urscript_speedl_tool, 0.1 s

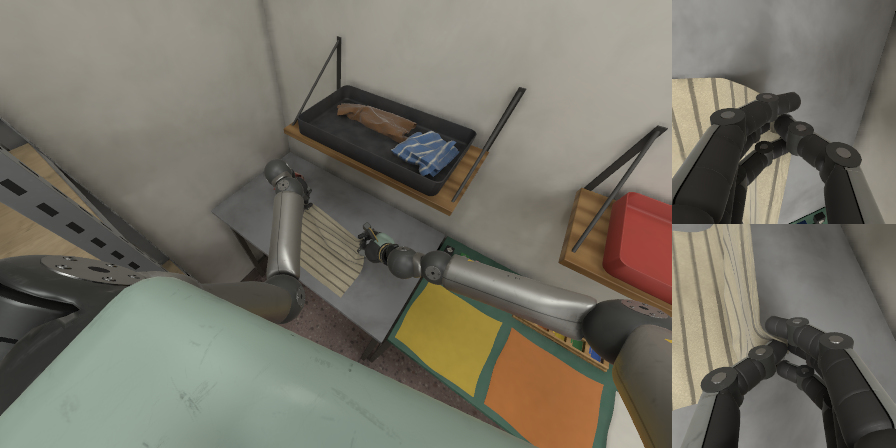R 98 691 421, -27 68 68, 75 -28 59, 0, tips 0 -6 145, 23 -6 144, 0 10 149, -23 -1 144. L -115 692 595, 21 92 33, 59 -39 71, 0, tips 0 1 143, 23 4 144, 0 -13 151, -23 2 144. Base. Head 23 54. Camera 829, 0 82 58, 100 0 0

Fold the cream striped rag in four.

speedl(in_tool([0.000, 0.000, 0.000, 0.00, 0.00, 0.00]), a=5) # right
rq_move(255) # right
set_thumb([0.000, 0.000, 0.000]) # right
set_index([0.000, 0.000, 0.000]) # right
set_middle([0.000, 0.000, 0.000]) # right
set_ring([0.000, 0.000, 0.000]) # right
speedl(in_tool([-0.002, -0.005, 0.001, -0.06, 0.02, 0.02]), a=5) # left
rq_move(255) # left
set_thumb([0.000, 0.000, 0.000]) # left
set_index([0.000, 0.000, 0.000]) # left
set_middle([0.000, 0.000, 0.000]) # left
set_ring([0.000, 0.000, 0.000]) # left
set_base([0.000, 0.000, 0.00])
set_head([0.00, 0.00])
